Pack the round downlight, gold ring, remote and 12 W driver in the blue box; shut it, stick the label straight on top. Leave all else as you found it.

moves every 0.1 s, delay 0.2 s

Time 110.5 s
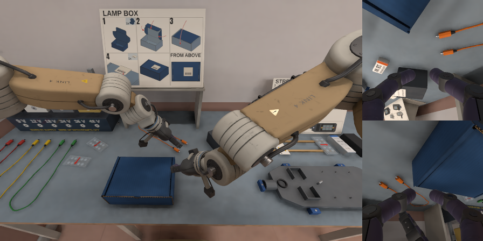C542 R499607311462580546413486453018t500483646i500517647e566519296 L494607337543587524442506581018t500517646i500482647e416525298 E500541

hold
hold
hold
R513501504499503506500 L501499500
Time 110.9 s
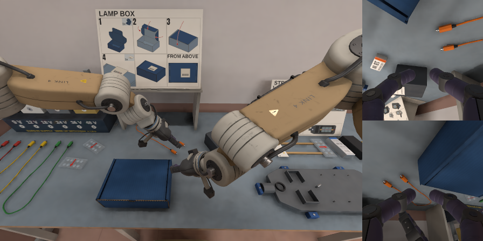C542 R499606311462580546413487452018t500483646i500517647e567519297 L494606337544586525442506581018t500517646i500482647e417525299 E500541

R525502508497506512500
R540505512494508518500
R550507516492511524500
R557508519491512527500e610553447
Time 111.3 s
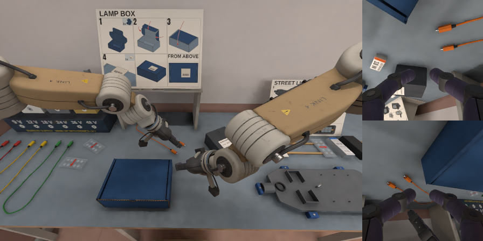C542 R504607313458578546412478457018t500483646i500517647e578524298 L494606337544586525442506581018t500517646i500482647e417526299 E500541

R558507520491511527500
R558507521490511528500
R557507521489509528500
R558508522487508527500
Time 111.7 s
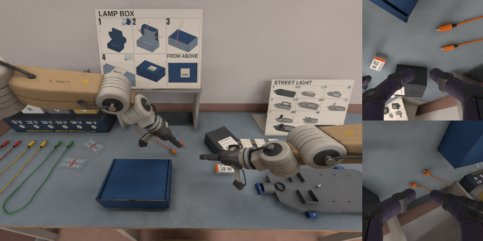C542 R526611321439565545421443477018t500483646i500517647e620544279 L494606337544587525442506581018t500517646i500482647e416526298 E500541

R557508521485506527500
R555507520485505526500
R553507519485504525500
R542505515487502520500
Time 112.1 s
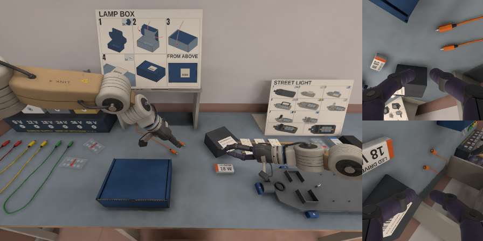C542 R551614331422546543449414500018t500483646i500517647e633551261 L494606337544587525442506581018t500517646i500482647e416526299 E500541

R529504510490501514500
R513501505495501508500
R502499501
hold
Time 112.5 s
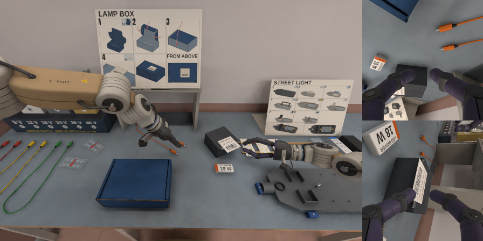C542 R570617338412528538478405520018t500483646i500517647e631560261 L494606337544587525442506581018t500517646i500482647e416526299 E500541

hold
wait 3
R498498500
hold
R498497499
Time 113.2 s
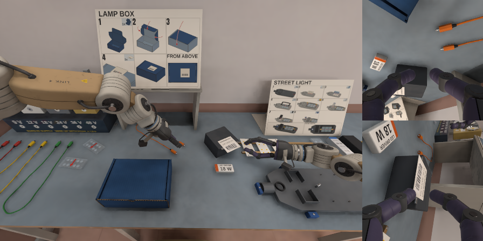C542 R571617338412527539480404521018t500483646i500517647e631560261 L494606337544587525442506581018t500517646i500482647e416526299 E500541

hold
hold
R496505500
R493512501501500501500
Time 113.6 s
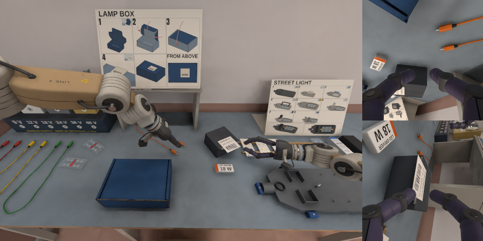C542 R570617338412527539480404520018t500483646i500517647e631560261 L494606337544587525442506581018t500517646i500482647e416526299 E500541

R490511505502500502500
R490507507503500502500
R490504509503501502500
R491501509502501502500
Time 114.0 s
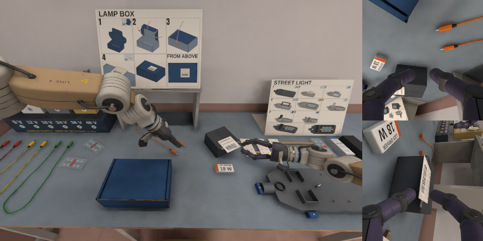C542 R567621340411525539481404519018t500483646i500517647e627565264 L494606337544587525442506581018t500517646i500482647e416526299 E500541

R494499505
R497499500501500501500
hold
hold
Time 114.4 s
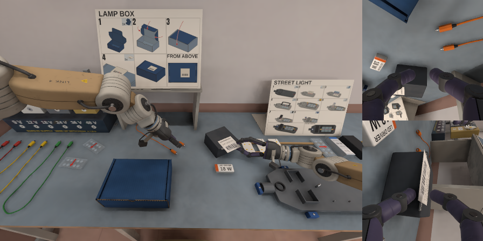C542 R565622343411521540484403516018t500483646i500517647e624569266 L494606337544587525442506581018t500517646i500482647e416526298 E500541

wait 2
Rt500506500i500495500
hold
Rt500506500i500495500
Rt500506500i500495500
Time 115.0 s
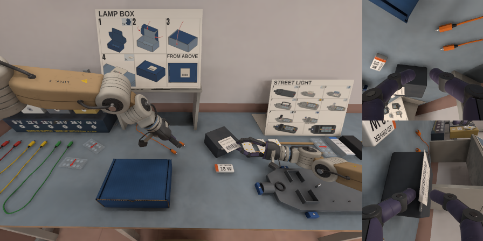C542 R565622343411521540485402516016t500484646i500516647e624569266 L494606337544587525442506581018t500517646i500482647e416526299 E500541

Rt500505500i500495500
Rt500506500i500495500
Ri500494500
Rt500503498i500495498
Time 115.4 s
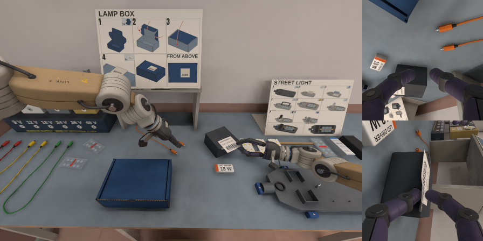C542 R565622343411521540485402516000t500492646i500509647e624569266 L494606337544587525442506581018t500517646i500482647e416526299 E500541

Rt500509495i500486493
Rt500516491i500478487
R499498499t500518490i500476486
hold
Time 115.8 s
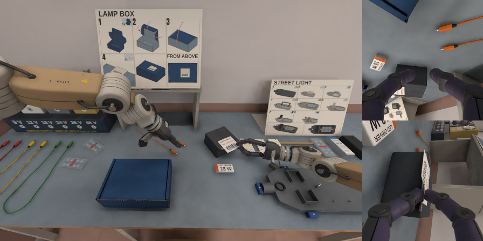C542 R565622343411521540485402516000t500493646i500508647e624569266 L494606337544587525442506581018t500517646i500482647e416526299 E500541

hold
R499497499501500498500
R499496499502500495500t500516492
R499496498503500491500e504484505
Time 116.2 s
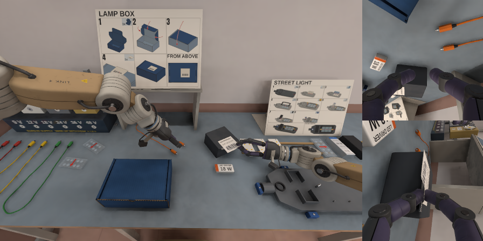C542 R565622344411521540484402516000t500495645i500507646e624568266 L494606337544587525442506581018t500517646i500482647e416526299 E500541

R498495498505500488500
R498494498506500486500
R498494498506500484500
R497494498506500484500
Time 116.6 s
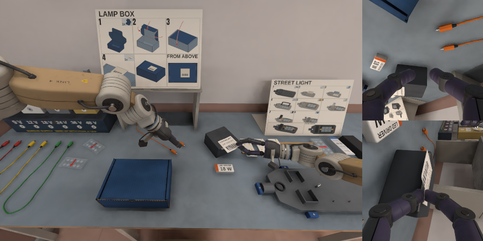C542 R564621343414529541473404511000t500496645i500507646e627562267 L494606337544587525442506581018t500517646i500482647e416526299 E500541

R497494498506500484500
R497494498506500484500
R497494498506500484500
R497494498505501485500
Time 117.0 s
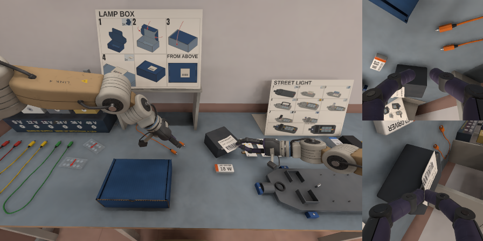C542 R564620343422544545452412503000t500496645i500507646e630553266 L494606337544587525442506581018t500517646i500482647e416526299 E500541

R497494498505501485500
R498494498504500489500
R499493498
R499493499
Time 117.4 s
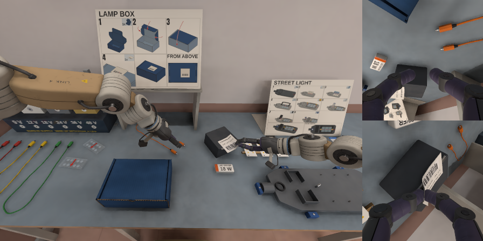C542 R563618343435557551432427496000t500496645i500507646e631547264 L494606337544587525442506581018t500517646i500482647e416526299 E500541

R499493499499500501500
R499494499
R499496499
hold
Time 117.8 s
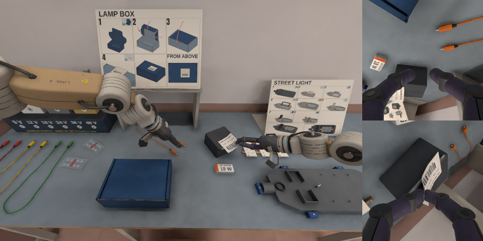C542 R563616343436558551431428496000t500496645i500507646e632546264 L494606337544587525442506581018t500517646i500482647e416526299 E500541

hold
R498497499497501504500e498499504
R497496498493501510500
R497495498490501515500
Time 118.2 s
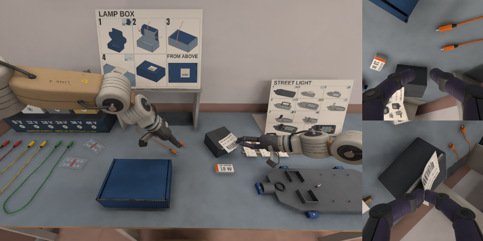C542 R563616343436558550432427496000t500496645i500507646e632545264 L494606337544587525442506581018t500517646i500482647e416526299 E500541

R497494497487501519500
R497493497485501521500
R497491498485501521500
R495485497487501517500
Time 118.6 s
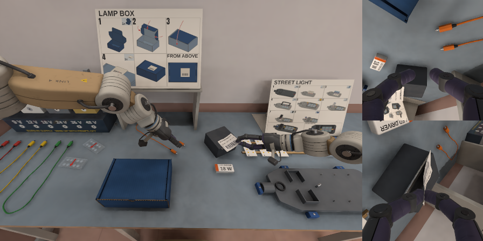C542 R562614342426550544447415508000t500496645i500507646e631547265 L494606337544587525442506581018t500517646i500482647e416525299 E500541

R493478496489501511500
R493475496492501504500
R494477497495501499500
R497486498498500498500
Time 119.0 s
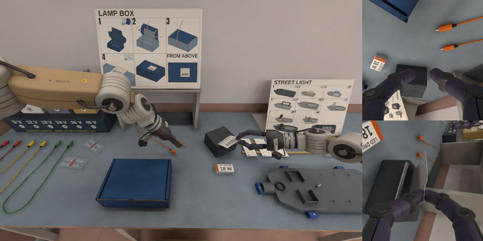C542 R560608341415539536469409527000t500496645i500507646e631550265 L494606337544587525442506581018t500517646i500482647e416525298 E500541

hold
R499498499
hold
hold
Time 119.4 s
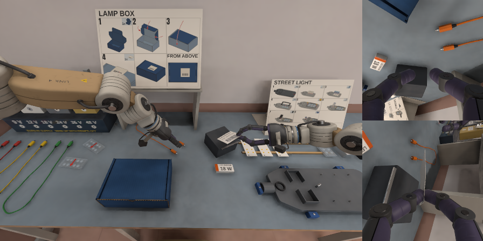C542 R559602341416541535469410531000t500496645i500507646e632546264 L494606337544587525442506581018t500517646i500482647e416525299 E500541

B496505500
B488515499
B480526499
B474534499
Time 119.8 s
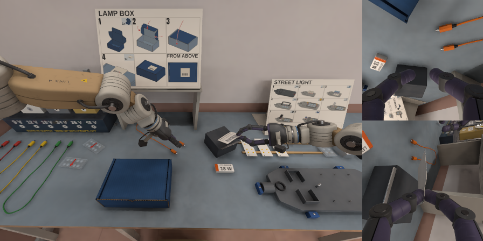C542 R559602340416541535469410531000t500496645i500507646e631546263 L494606337543587524442506581018t500517646i500482647e415525298 E500541

B468541499
B464546498
B464546498
B464546498
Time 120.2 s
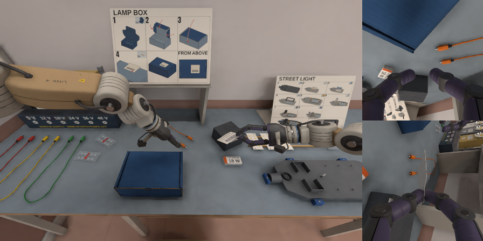C542 R558602340416541535469410531000t500496645i500507646e631546263 L493606337544587525442506581018t500517646i500482647e415525298 E500541

R500499500 B468541499
B474533499
B480525499
B488515500
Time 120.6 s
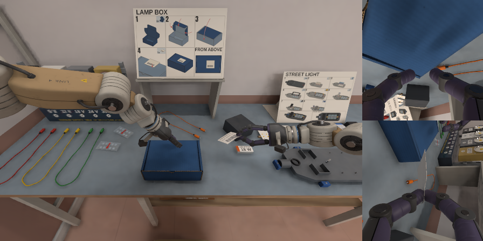C541 R559602341416542535468410531000t500496645i500507646e633547264 L494606337544586525442506581018t500517646i500482647e417525299 E500541

hold
hold
hold
hold
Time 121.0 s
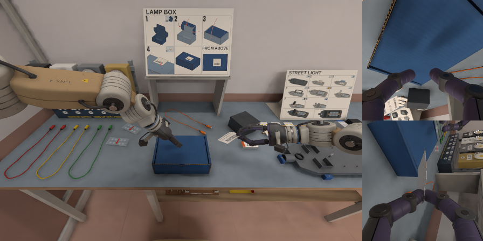C541 R559602341416542535468410531000t500496645i500507646e633547265 L494606338544586525442506581018t500517646i500482647e417526299 E500541

hold
hold
hold
hold
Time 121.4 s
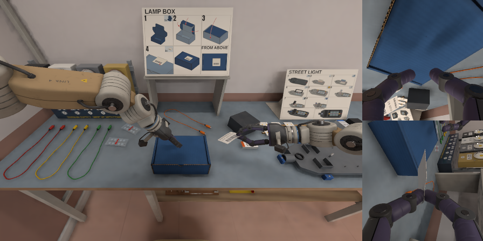C542 R559602341416541535469410531000t500496645i500507646e632546264 L494606337544587525442506581018t500517646i500482647e416525299 E500541

hold
hold
R486499496499505499500 L495498499501497501500t500499500i500503499
R471500494499510498500 L492497500502494501500t500493498i500512496
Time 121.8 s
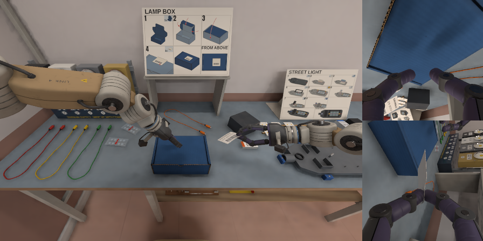C542 R559602341416541535469410531000t500496645i500507646e632546264 L494606337544587525442506581018t500517646i500482647e416525298 E500541

R454500491498515498500 L490497501502493501500t500496500i500505500
R442500490498520498500 L490498501502493502500t500496501
R435501488498523498500e478512530 L490498501502493502500t500498501i500500502
R434502488498524498500e464516543 L491498501502494502500t500495499i500507498
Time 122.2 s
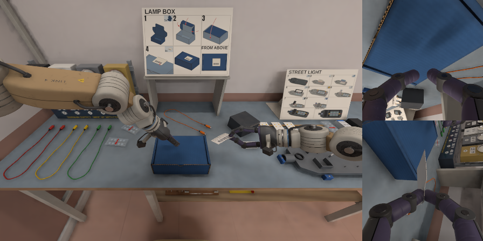C542 R548603339422544544471412537000t500496645i500507646e631548264 L491606338541587529437504577007t500513645i500490644e415525298 E500541

R435503488499524499500e450523549 L494498500502496501500t500488494i500518492
R441506489500522500500e440529545 Lt500497499i500504499
R461515492498514500500e453524528 Lt500494498i500507497
R481522496495505499500 Lt500503502i500495503
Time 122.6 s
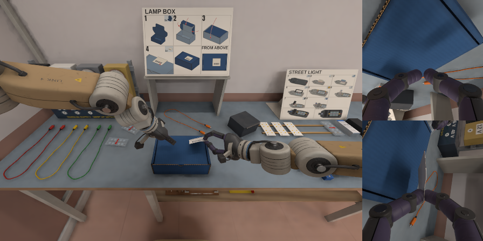C542 R518605335444547568486413548000t500496645i500507646e611558285 L488605339536586535430500571000t500507644i500495644e415523298 E500541

R492518499490500498500 Li500496502
R496510500484499497500
R499504501478500495500
R501502502473501493500
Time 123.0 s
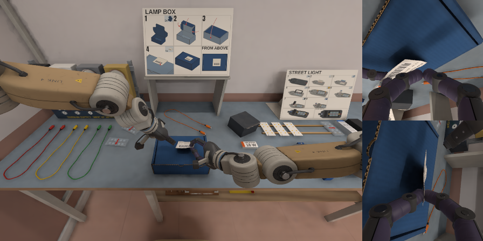C542 R510613334450553569489418556000t500496645i500507646e604561289 L488605339536586535430500571000t500509645i500492646e415524298 E500541

R502500502475501493500
R501499501481501495500e481479510
R500498500489500497500
hold
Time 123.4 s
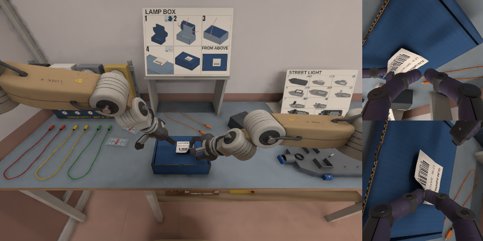C542 R511615334455576547484441579000t500496645i500507646e596550295 L488606339536586535430500571003t500510646i500491646e415524298 E500541

hold
hold
hold
hold
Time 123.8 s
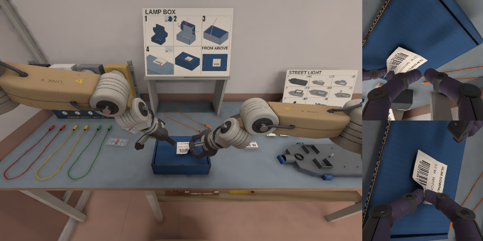C542 R511615335457581539482450585000t500496645i500507646e593547296 L488606339536587535430500571003t500510646i500491646e415524298 E500541

R500499498
hold
R501499498
hold
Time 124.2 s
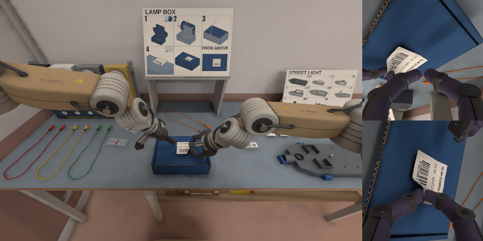C542 R511615334457581539482450585000t500496645i500507646e593547296 L488606339536586535430500571003t500510646i500491646e415524298 E500541

hold
hold
R499499498500504500500
R498499497500507500500
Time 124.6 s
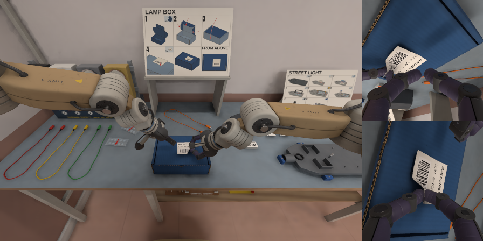C542 R511615334457581539482450585000t500496645i500507646e593547296 L488606339536586535430500571003t500510646i500491646e415524298 E500541

hold
hold
hold
R500502500492500499500
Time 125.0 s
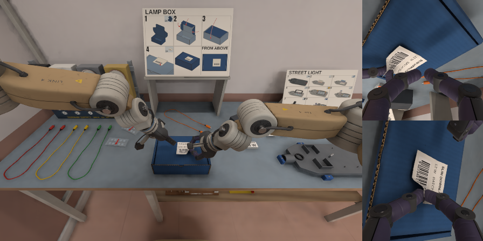C542 R511615334460581542488450586000t500496645i500507646e592547297 L488606339536586535430500571003t500510646i500491646e415524298 E500541

R499504501486500498500
R499502500489500499500
hold
hold
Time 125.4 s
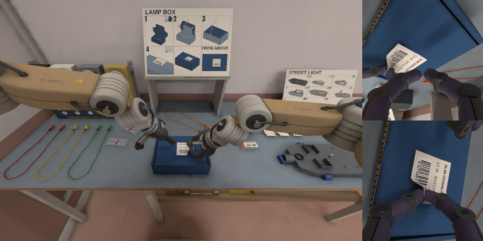C542 R510617334461586533487459590000t500496645i500507646e589547297 L488606339536586535430500571003t500510646i500491646e415524298 E500541

L509504499
L519511501500499500500
L526516502
L527517502
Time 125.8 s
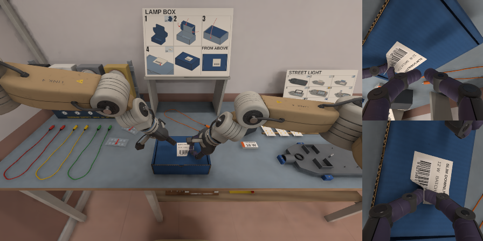C542 R511617334461587530487462592000t500496645i500507646e589546298 L491607339536587535430500571003t500510646i500491646e420526299 E500541

L521516501
L514515499
L506512499
L501509499
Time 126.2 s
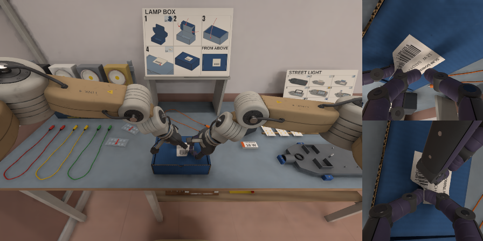C542 R510617334461587530487462592000t500496645i500507646e588546297 L501615340535587535430500571003t500510646i500491646e429532301 E500541

hold
L500501498i500498501
hold
hold
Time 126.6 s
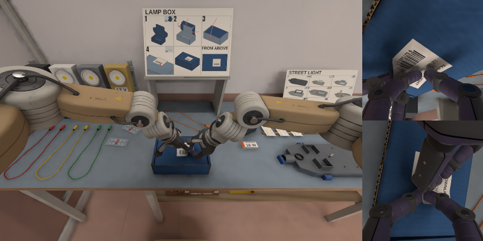C542 R510617334461587530487462592000t500496646i500507646e589546298 L502618340535586536429500571002t500510646i500492646e430534301 E500541

L500503498i500497501
Rt500516491i500478488 L500506498t500501501
L500507497
Li500496501
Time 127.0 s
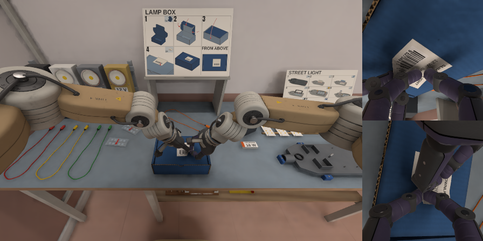C542 R511617334461587530487462592000t500495646i500507646e589546298 L502618341536586536429500571001t500509645i500491646e430534301 E500541

Lt500502501
Lt500503502
L501507497
Li500496501
hold
R500498500t500508496i500488495 Lt500504502i500495501
R500497500t500501500i500499500 Li500495502
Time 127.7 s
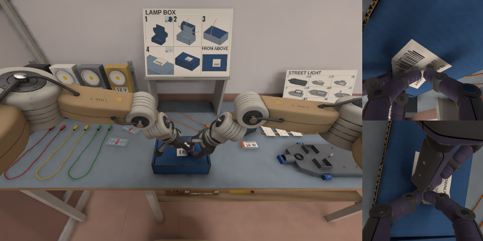C542 R511617334461587530487462592000t500495646i500507646e589546298 L502618341536586536429499571001t500509645i500491646e430534301 E500541

R500496500t500498500i500502500 Lt500505503
Rt500496500i500504500
Rt500490499i500510500
Rt500490499i500512500 Lt500506503
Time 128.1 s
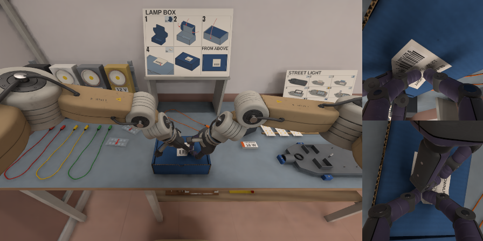C542 R511617335461587530487463592000t500493647i500507646e589546298 L502618341536586536429499571002t500509645i500491646e430534301 E500541

Rt500491499
Rt500494499i500502500
R503498496
R505498495 L501506497t500507503
